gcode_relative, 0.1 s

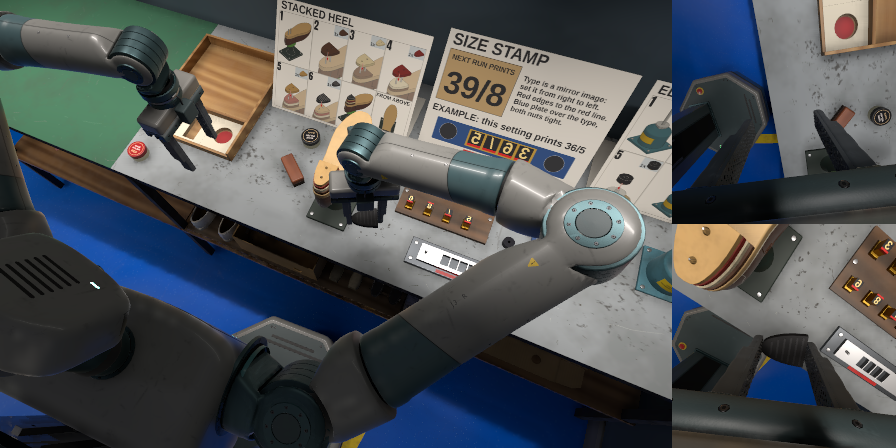R 466 -192 165, 0 0 -100, 38 -92 0, 56. L 461 183 262, -1 0 -100, 100 -6 -1, 79. Camera 112 -326 991, 35 21 -91, 36 -93 -7

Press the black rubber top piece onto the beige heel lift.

T1 G91 G1 X8.0 Y16.5 Z15.9 A0.1 B-0.1 C8.4 S46.9
